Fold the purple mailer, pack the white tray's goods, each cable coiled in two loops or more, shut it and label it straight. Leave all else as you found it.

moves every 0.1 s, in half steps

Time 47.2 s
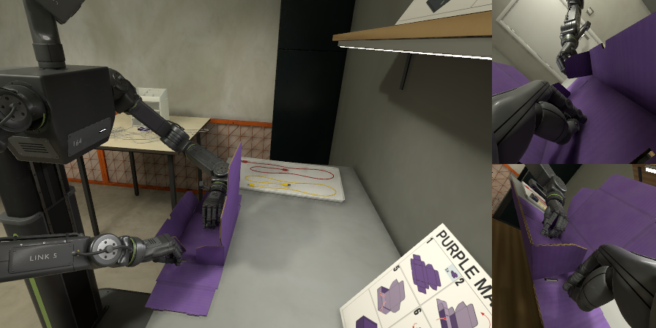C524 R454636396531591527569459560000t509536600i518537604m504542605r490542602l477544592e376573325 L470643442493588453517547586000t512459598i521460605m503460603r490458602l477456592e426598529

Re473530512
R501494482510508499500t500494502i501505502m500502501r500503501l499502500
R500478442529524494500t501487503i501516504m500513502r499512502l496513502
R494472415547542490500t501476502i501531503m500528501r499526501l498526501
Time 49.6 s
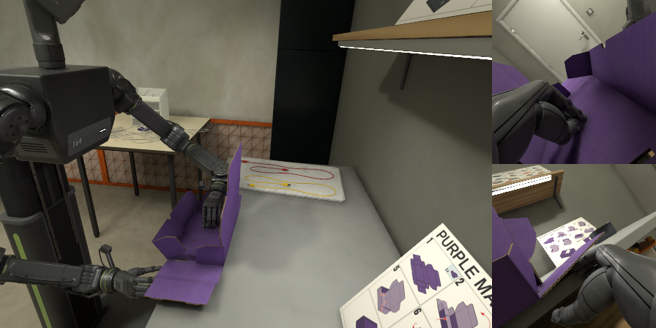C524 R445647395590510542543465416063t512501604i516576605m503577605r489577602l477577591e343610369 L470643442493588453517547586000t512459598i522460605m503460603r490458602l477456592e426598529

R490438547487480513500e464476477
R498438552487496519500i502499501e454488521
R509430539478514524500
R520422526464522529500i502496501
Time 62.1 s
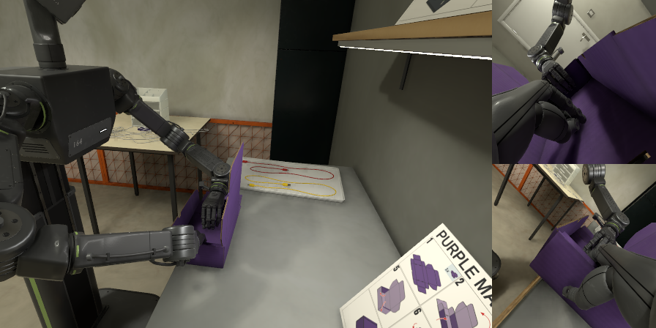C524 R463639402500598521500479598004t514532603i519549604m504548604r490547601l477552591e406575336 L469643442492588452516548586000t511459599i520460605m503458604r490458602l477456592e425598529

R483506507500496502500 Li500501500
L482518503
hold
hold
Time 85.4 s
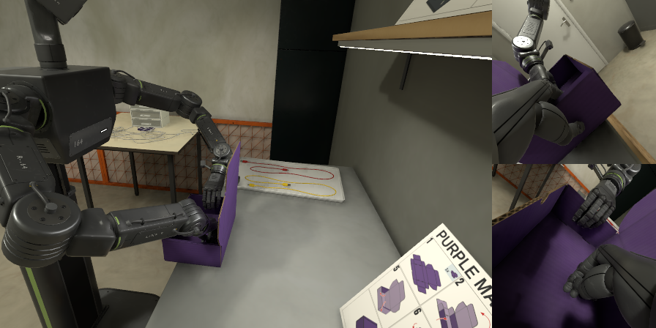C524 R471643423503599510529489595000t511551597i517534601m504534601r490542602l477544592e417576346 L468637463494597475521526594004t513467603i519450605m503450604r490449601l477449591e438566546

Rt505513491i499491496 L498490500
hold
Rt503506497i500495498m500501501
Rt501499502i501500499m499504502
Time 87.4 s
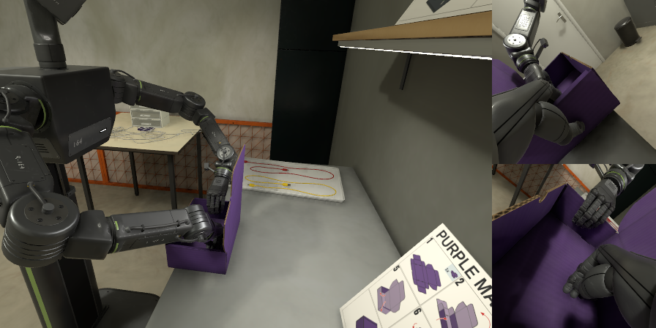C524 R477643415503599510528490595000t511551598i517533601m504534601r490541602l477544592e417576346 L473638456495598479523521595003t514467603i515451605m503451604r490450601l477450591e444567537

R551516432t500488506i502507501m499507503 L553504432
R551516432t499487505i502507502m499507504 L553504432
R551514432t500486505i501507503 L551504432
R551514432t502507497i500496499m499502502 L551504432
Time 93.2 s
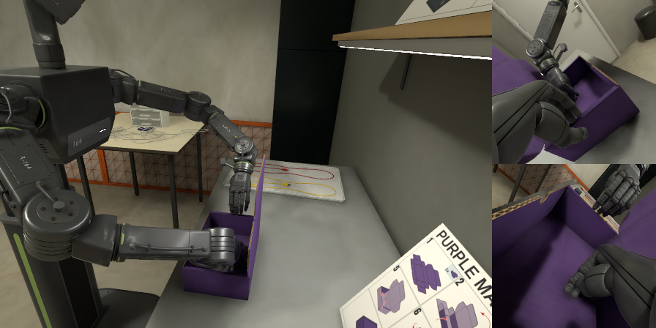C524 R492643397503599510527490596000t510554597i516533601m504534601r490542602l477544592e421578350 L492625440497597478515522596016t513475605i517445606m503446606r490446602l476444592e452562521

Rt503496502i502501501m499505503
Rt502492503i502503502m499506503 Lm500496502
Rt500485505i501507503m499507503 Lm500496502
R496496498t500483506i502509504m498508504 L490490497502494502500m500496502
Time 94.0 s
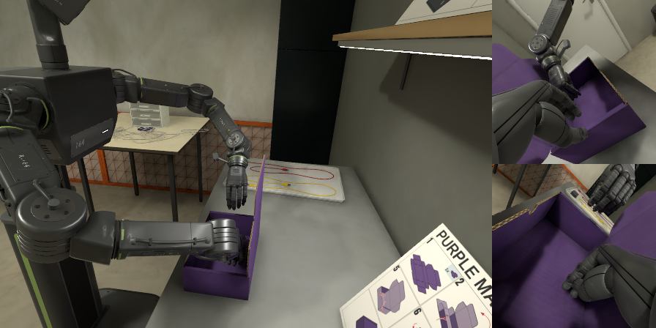C524 R493635397502600510527490596000t512552596i519537603m504534600r490542602l477544592e420573346 L488618438500598478500522598018t513475605i517445606m504443607r490446602l476444592e452553529

R486408495502502498500i502506501 L425452488490452501500m500503499l501500500
R481408487504504498500i502506500m498507503 L452472494m500502499
R457420465508512497500t497485507i503506501 L478488498494486504500
R428434442514520495500
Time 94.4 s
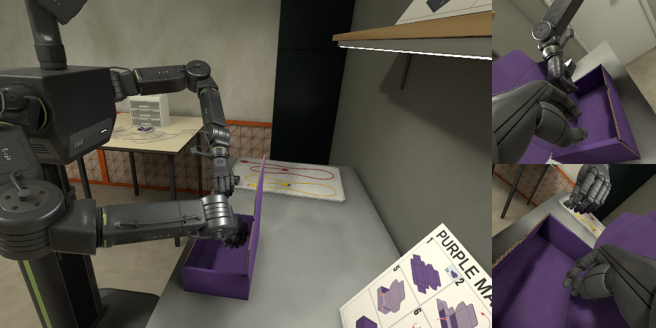C524 R490621395504599511529488595000t512548600i520540603m503538601r490542602l477544592e416567339 L479612437505597475480526595017t513475605i517445606m504446606r490446602l477443592e452535529

R401448426521528494500
R388452417523530492500e354460411
R405464433519526493500m499504502
R441478459i500501500 L496500502
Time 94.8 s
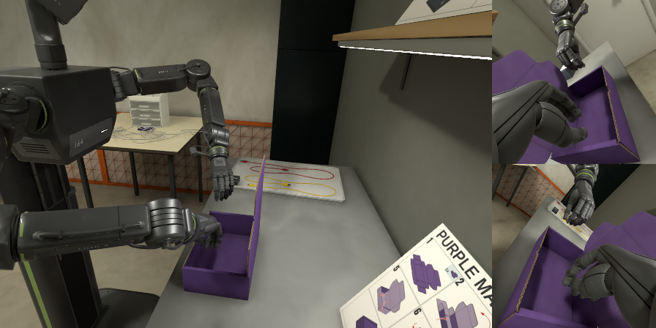C524 R475613383511597520542477588000t512546601i521542603m503538602r490542602l477544592e395561325 L479611436505596474479526594017t513475605i517445606m504446605r490446602l477443592e452535529

R473492484t497491503
hold
Rm500504502
hold
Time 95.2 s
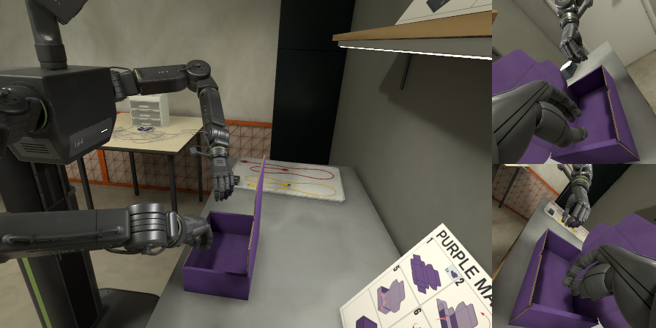C524 R472612381512597522545475586000t512546601i521542603m503538602r490542602l477544592e391559323 L479612437505596474479526594017t513475605i517445606m504446605r490446602l477443592e452535529

hold
hold
hold
R496498502t496491503 L494500502
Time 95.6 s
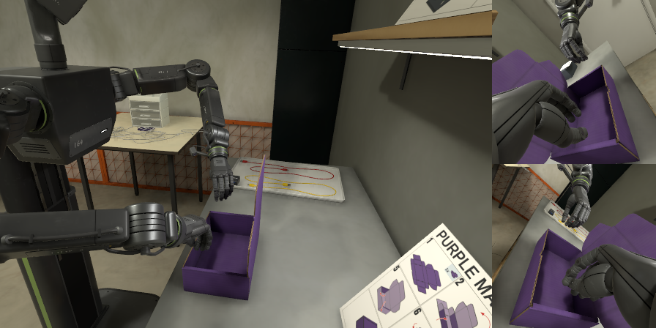C524 R471612381512597523545475586000t513546602i521542603m503538602r490542602l477544592e391559323 L479612437505596474479526594017t513475605i517445606m504446605r490446602l477443592e452535529

R494498504i501501500
L494498502
Rt495491502
Ri501501501m500503501
hold
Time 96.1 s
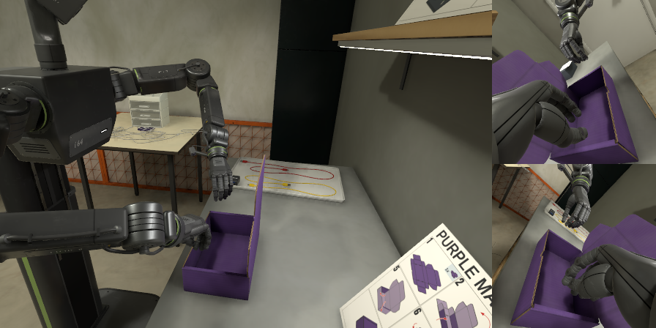C524 R471612381512597522545475586000t513545601i522542603m503538601r490542602l477544592e390559323 L478612437505596474479526594017t513475605i517445606m504446605r490446602l477443592e452534529

hold
R498496502 L498496502
R498484502e504488502 L498484502e500484498
R498466500e504470502 L496468502e502468496
R498452502e504454502 L496452502e502454498
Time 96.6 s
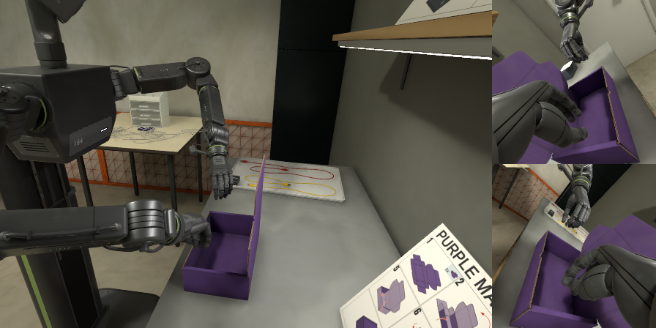C524 R471610381512597523545475586000t513545601i522542603m504538601r490542602l477544592e390557323 L478610437505596474479526594017t513475605i517445606m504446605r490446602l477443592e452532528

R498448502e504450502 L496448502e502452498
R498456502e504458502 L498456502e500460500
R498472502 Le500478502
hold
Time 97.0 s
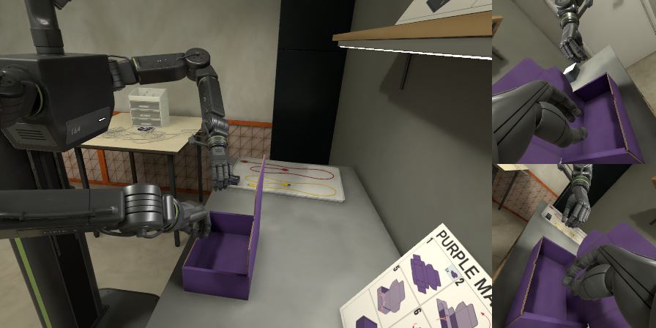C524 R471603381512597522545475586000t513545601i522542603m504538601r490542602l477544592e390550323 L478603437505596474479526594017t513475605i517445606m504446605r490446602l477443592e452524528

L498494500
hold
hold
hold
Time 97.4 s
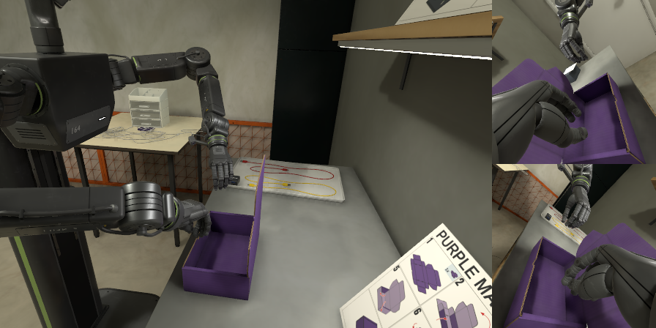C524 R471602381512597523545475586000t513545601i522542603m504538601r490542602l477544592e390550323 L478602437505596474479526594017t513475605i517445606m504446605r490446602l477443592e452524528

R473480492493524508500 L510460479478482502500t500503500i500498500m500497500r500497500l500498500
R449462484487550515500 L523424456457462507500t500509500i500492500m500492500r500491500l500492500
R427448478480570521500 L538398451445444508500m500492500e498482498
R419440480480578521500 L547396461445434510500e498482498
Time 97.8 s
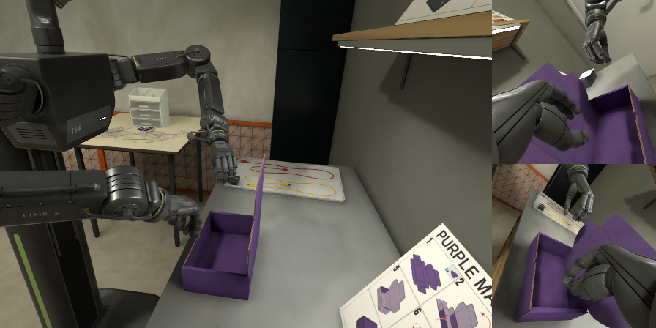C524 R465598378509599514563483576000t513545601i522542603m504538601r490542602l477544592e383544320 L482593431507591459464541584030t512482605i517439606m503439605r490439602l477437592e452522528

R417438480480580523500 L557408484455426511500e498486498
R425442478480578521500 L562428509465420515500e496486504
R449456482485560513500 L558452532478418520500e496484502
L548472552492418525500e496484500
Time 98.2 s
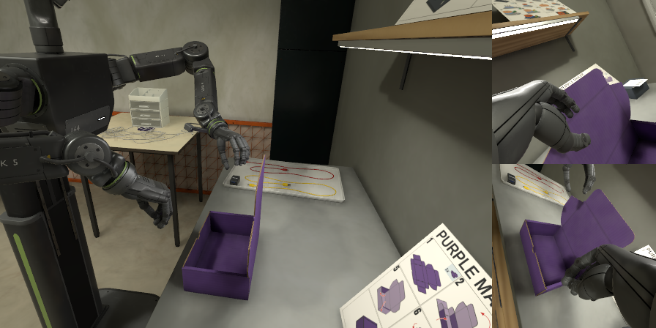C524 R453590375501600501589498546000t513545601i522542603m504538601r490542602l477544592e372537318 L491580429521581446432552552034t512484605i517437606m503437605r490437602l477436592e451519528

R488488495 L529494566506420531500e494472502
L510514579517424537500e494472498
L483528587529432546500e492472499
L457540593538440553500e492470499
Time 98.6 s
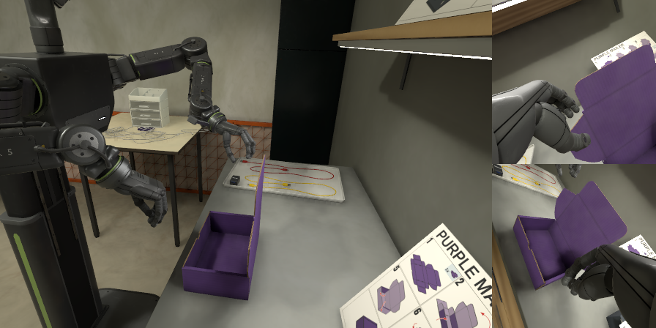C524 R452588374500600500592500540000t513545601i522542603m504538601r490542602l477544592e371536318 L495581440525588460408535519034t512484605i517437606m504437605r490437602l477436592e450515529

L427542595546450560500
L411540592547460562500
L425528567536474549500
hold
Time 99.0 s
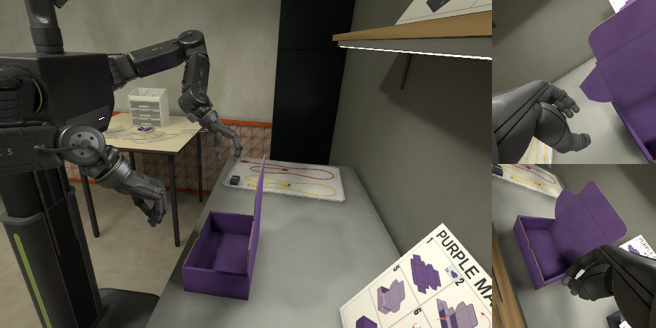C524 R451588374500600500592500540000t513545601i522542603m504538601r490542602l477544592e371536318 L484587455503599486400503500034t512484605i517437606m504437605r490437602l477436592e448509528

L479506516
hold
Ri501502501 L496500504502500502500
hold
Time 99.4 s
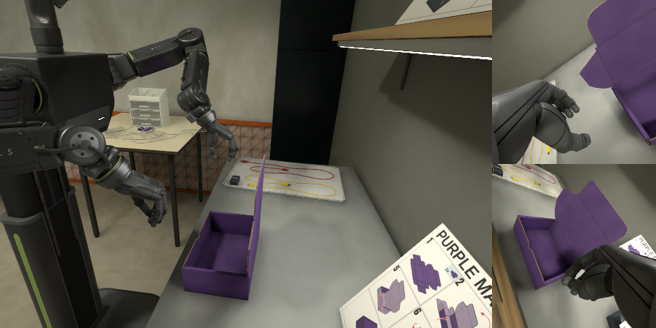C524 R452588374500600500592500540000t513545601i522542604m504538601r490542602l477544592e371536318 L481588457497599490400497498034t512484605i517437606m504437605r490437602l477436592e448508528

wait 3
L500500502
L502500504
Ri500501500
hold
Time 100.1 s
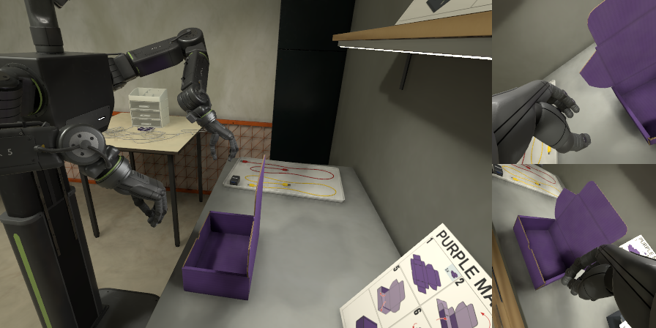C524 R451588374500600500592500540000t513545601i522542604m504538601r490542602l477544592e371536318 L481588457497600491400497498034t512484605i517437606m504437605r490437602l477436592e448508528

hold
hold
B501500503
B503501511
B506503523
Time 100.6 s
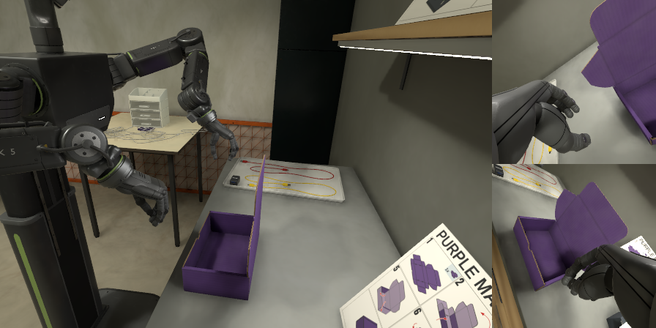C524 R453588375500600500591500541000t513545601i522542603m504538601r490542602l477544592e374536319 L482588459497600491400497497034t512484605i517437606m504437605r490437602l477436592e447508529

B510505535
L502500506500500500500 B513506545
B515507555
B517508563
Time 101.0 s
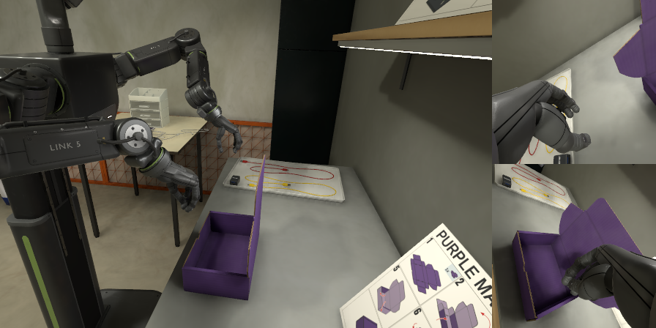C524 R468588390500600500585500553000t513545601i522542603m504538601r490542602l477544592e396536324 L485588478498600490401497483034t512484605i517437606m504437605r490437602l477436592e441508542

B519510569
B520510573
B520511576
B520511577
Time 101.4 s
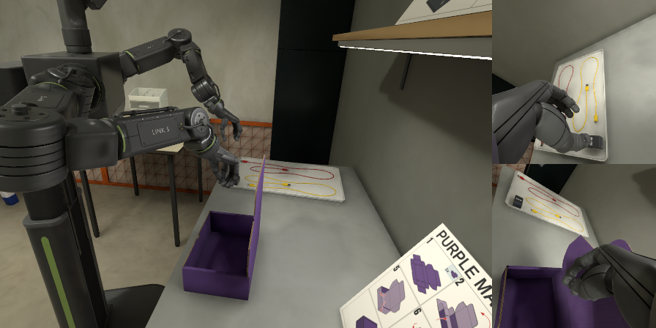C524 R487588420500600500571500570000t513545601i522542603m504538601r490542602l477544592e432536339 L485588509500600490408497462034t512484605i517437606m504437605r490437602l477436592e428508562

B520510575
R496498502500500500500 B520509571
L496498498 B518509566
B516508559
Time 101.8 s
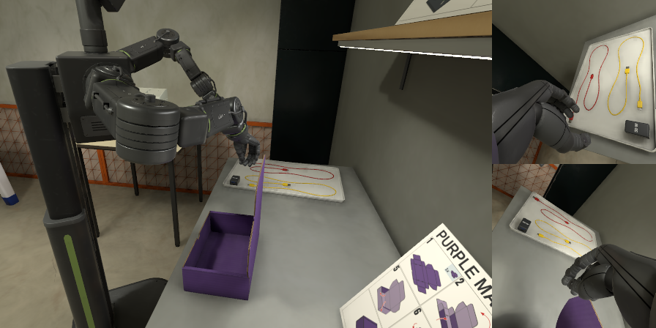C524 R499588453500600500554500584000t513545601i522542603m504538601r490542602l477544592e463536362 L478588539503600491418497443034t512484605i517437606m504437605r490437602l477436592e410508579

B513507550
Ri501501501 B511505540
B508504529
B505502517
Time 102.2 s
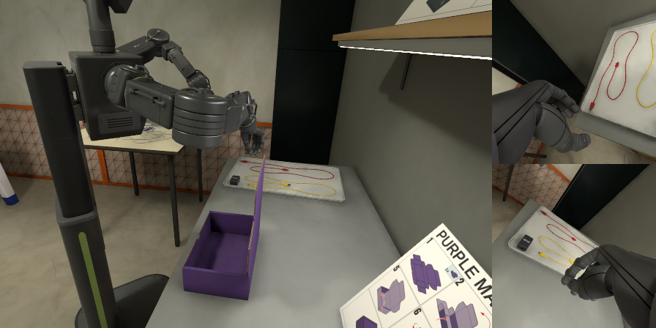C524 R502588473500600500543500590000t513545601i523543604m504538601r490542602l477544592e478536378 L470588555504600491426497433034t512484605i517437606m504437605r490437602l477436592e399508586

hold
Ri500501500
hold
hold
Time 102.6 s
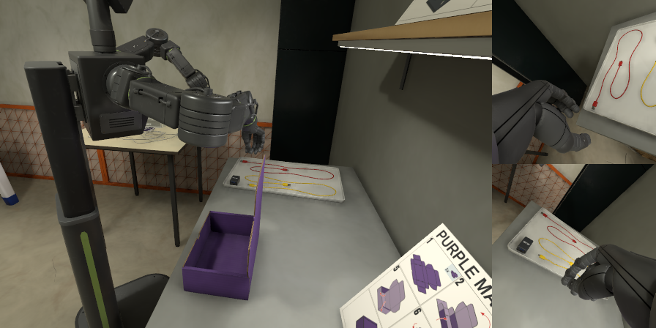C524 R503588474500600500542500591000t513545601i522542604m504538601r490542602l477544592e479536379 L470588556504600491427497432034t512484605i517437606m504437605r490437602l477436592e398508587

hold
Ri501500500
Rt494489503i501502500m500503501
Rt494476506i501517504m501498493r501495496l501499499
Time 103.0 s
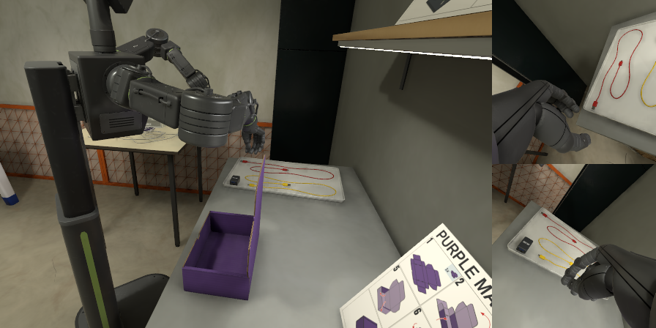C524 R503588474500600500542500591000t513545601i523542603m504538601r490542602l477544592e479536379 L470588556504600491427497432034t512484605i517437606m504437605r490437602l477436592e398508587

Rt491459504i499534504m501494478r502487482l506491491
Rt491452500i494542500m500498467r502488465l508486475
Rt497466497i493531496m501503471r501496464l504491465
Rt502478495r500505475l500499471
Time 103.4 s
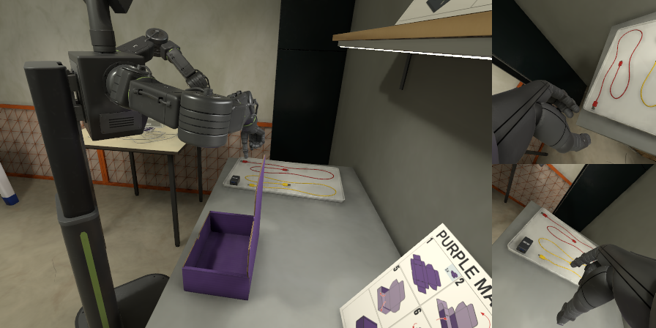C524 R503588474500600500542500591048t506499605i519585606m504534567r492528567l484530568e479536379 L470588556504600491427497432034t512484605i517437606m504437605r490437602l477436592e398508587

Rt504489498i497505498r500505489l499503485
Rt504495498i497502499l500501496
Rt503502501i497499500l500501497
Rt502509500i498494501 L518516477
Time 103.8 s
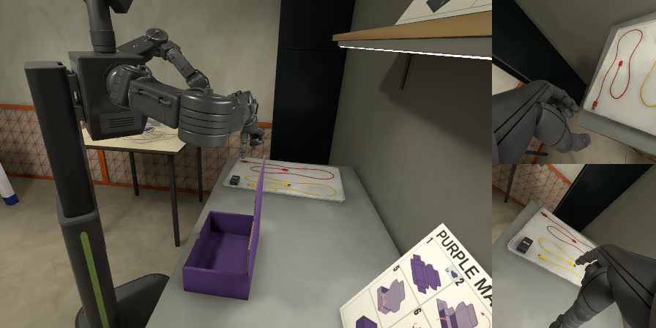C524 R503588474500600500542500591062t510489603i515590604m505537562r492533556l482532552e479536379 L470588556504600491427497432034t512484605i517437606m504437605r490437602l477436592e398508587

Rt501514496i498488497 L548542449498498498500
Rt501515489i499485490 L574566423e610550448
Rt501512488i500487487 L589578408498498498500e621562433
Rt501505499i500495499r500500499l500500499 L594582401498498496500e618580425
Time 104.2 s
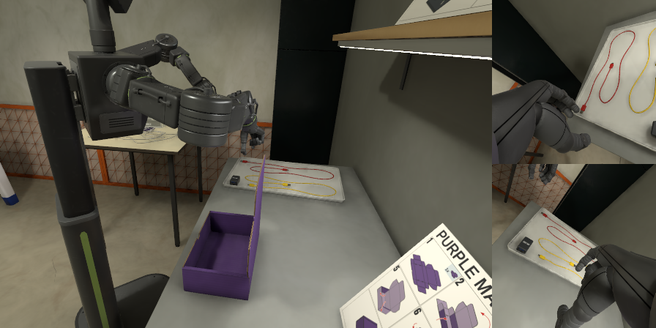C524 R503588474500600500542500591035t512507594i514572595m505537562r492533556l482533550e480536379 L479596547504599490427496432034t512484605i517437606m504437605r490437602l477436592e412514580

Rt501499499i499501499 L594582397496498496500e606600422
Rt500502498i499499499 L592584397496498496500
Rt501509497i501489495m501500499r499501499l500500499 L592584399496496496500
Rt501517497i502482494m501500497r500500498l500500498 L592582399
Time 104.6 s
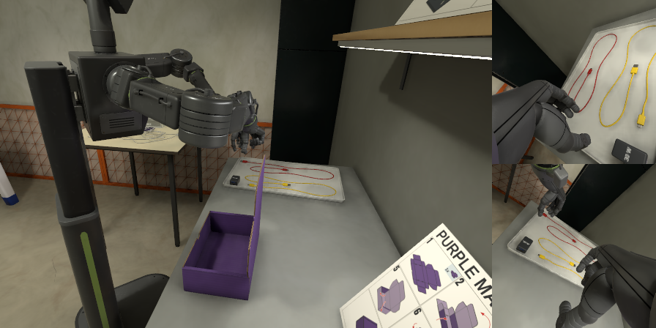C524 R503588474500600500542500591029t513511593i513568594m505537562r492534555l482533549e479537379 L495610531505599489428496431034t512484605i517437606m504437605r490437602l477436592e428529567

Rt500498499i500501498m500500501r500500501l500500501 L592582399496498494500e558624394
Rt500494498 L572564419e537612415
L540540451498498496500e514578451
hold
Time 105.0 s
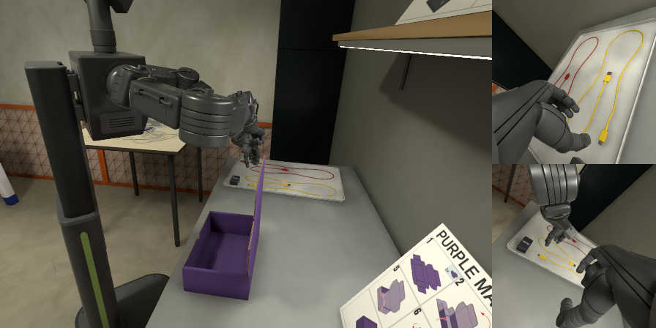C524 R503588474500600500542500591029t513511591i513568592m505537563r492534555l482533550e480536379 L507621517507599488429496430034t512484605i517437606m504437605r490437602l477436592e435545553

hold
hold
hold
L500536498508478503500t500498500i500503500m500502500r500501500l499501500e505548460
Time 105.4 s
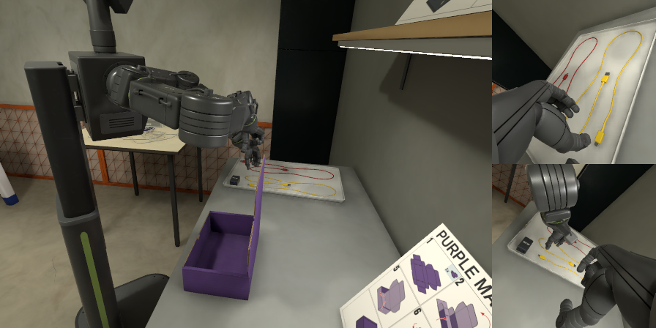C524 R503588474500600500542500591030t513511591i513569592m505537563r492534556l482533550e480537379 L508621517508599488429497430034t512484605i517437606m504437605r490437602l477436592e435547553

L500572496516456507500t500497500m500501500r500505500l499504500e506592416
L496596494521444510500t501492499i500505499m500502499l500504500e501616380
L494598494521446510500t500498500i500502500m500501500e494610363
L490584495516462507500t500494499i500504499m500502500e489586383
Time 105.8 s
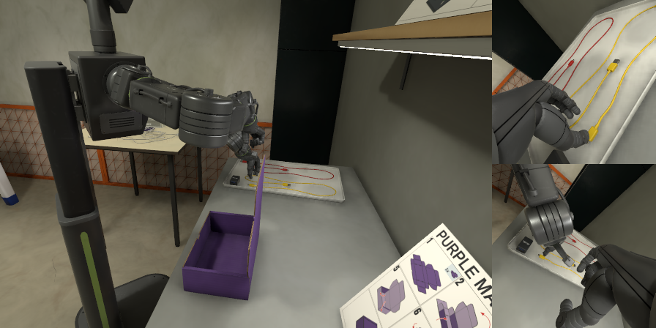C524 R503588474500600500542500591030t513511591i513569592m505537563r492534556l482533550e480536379 L509634516505600498448501414025t513479604i517442605m504439605r490441602l477439592e436562538

L488566499t499500500i500502500r500503500l500502500
L490542501t500497500i500505500m500505500r500505500l500505500
L492524503502496500500t500497500m500505500r500505500
Li500505500m500505500r500506500l500505500
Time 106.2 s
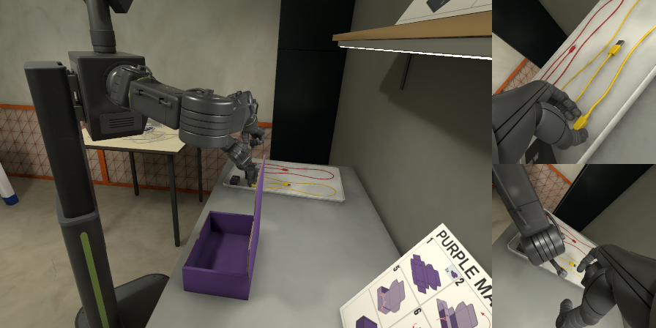C524 R503588474500600500542500591030t513511591i513569592m505537563r492534556l482533550e480536380 L508642516503600502456503410018t513476604i517446605m504444605r490446602l477443592e434569528

Lt500497500i500505500m500505500r500506500l500505500
Li500505500m500505500r500506500l500505500
Lt500497501i500505500m500505500r500506500l500505500
Lt500502501i501500500m500505500r500506500l500505500
